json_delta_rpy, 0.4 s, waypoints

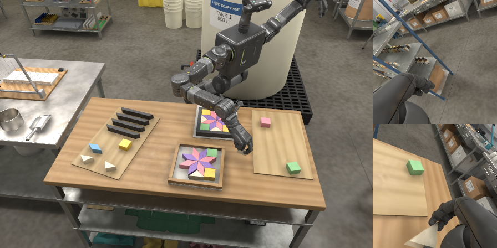R 492 -529 105, 0 0 -100, 99 13 0, 33, tips 15 23 124, 24 72 125, 6 71 125, -9 41 58, -21 41 53. L 265 288 452, 0 0 -100, -100 0 0, 96, tips 15 12 123, 21 -106 124, 4 -106 125, -13 -107 122, -28 -104 102. Base. Camera 984 -1309 1100, -54 48 -69, 67 74 -1

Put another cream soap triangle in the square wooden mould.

{"right": {"position": {"x": -36.4, "y": -89.1, "z": -0.1}, "rotation": {"roll": -0.3, "pitch": -0.2, "yaw": -21.4}, "grip": 0.19, "thumb": {"thumb_x": 0.0, "thumb_y": 5.3, "thumb_z": -0.9}, "index": {"index_x": -0.8, "index_y": -3.7, "index_z": -0.6}, "middle": {"middle_x": 0.2, "middle_y": -1.7, "middle_z": -0.3}, "ring": {"ring_x": -0.1, "ring_y": -0.4, "ring_z": 0.3}, "little": {"little_x": 0.7, "little_y": -0.4, "little_z": 0.5}}, "left": {"position": {"x": -0.1, "y": -0.1, "z": 0.0}}, "base": {"forward": 0.0, "left": 0.1, "turn_left": 0.0}}
